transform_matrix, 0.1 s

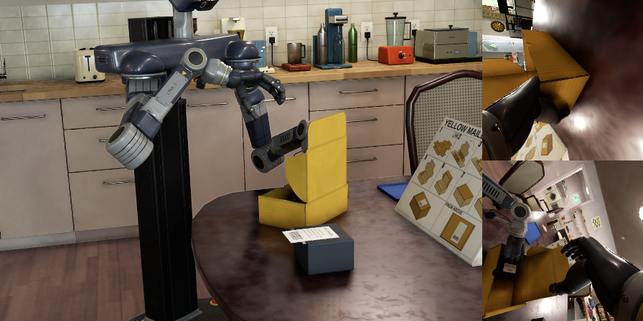R 398 -46 1067, 57 18 -81, 26 89 38, 72, tips 14 3 125, 21 90 126, 4 90 125, -13 91 121, -28 93 108. L 489 118 774, 66 13 -74, -5 99 12, 4, tips 15 -36 125, 22 -55 126, 4 -55 125, -13 -52 122, -28 -52 109. Base. Camera 1571 -1430 1368, -66 71 -24, 74 67 -4
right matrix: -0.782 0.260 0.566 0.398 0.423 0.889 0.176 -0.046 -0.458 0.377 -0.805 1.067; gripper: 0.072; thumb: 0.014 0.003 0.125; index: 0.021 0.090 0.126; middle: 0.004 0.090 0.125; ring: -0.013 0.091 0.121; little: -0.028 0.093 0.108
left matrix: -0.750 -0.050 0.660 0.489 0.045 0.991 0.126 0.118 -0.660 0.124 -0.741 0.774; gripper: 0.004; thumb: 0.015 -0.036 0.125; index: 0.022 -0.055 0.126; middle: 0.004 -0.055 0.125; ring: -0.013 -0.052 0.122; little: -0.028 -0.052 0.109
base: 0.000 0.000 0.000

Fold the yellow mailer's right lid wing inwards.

right matrix: -0.718 0.346 0.604 0.404 0.559 0.804 0.204 -0.015 -0.415 0.484 -0.770 1.080; thumb: 0.015 0.003 0.125; index: 0.021 0.091 0.126; little: -0.028 0.092 0.108
left matrix: -0.751 -0.044 0.659 0.489 0.048 0.992 0.120 0.119 -0.658 0.122 -0.743 0.767; gripper: 0.000; thumb: 0.021 -0.060 0.115; index: 0.020 -0.042 0.120; middle: 0.004 -0.052 0.124; ring: -0.012 -0.049 0.120
